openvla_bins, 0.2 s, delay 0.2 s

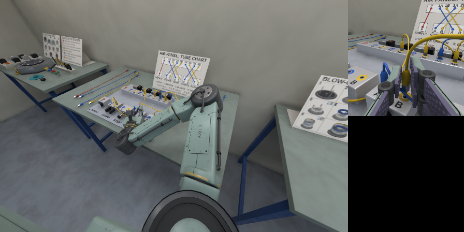R -201 -37 671, -1 -62 78, 100 -3 -1, 12. Base. Camera 1354, 0 -72 -69

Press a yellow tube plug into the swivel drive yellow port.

128 131 131 128 128 128 1 128 128 128
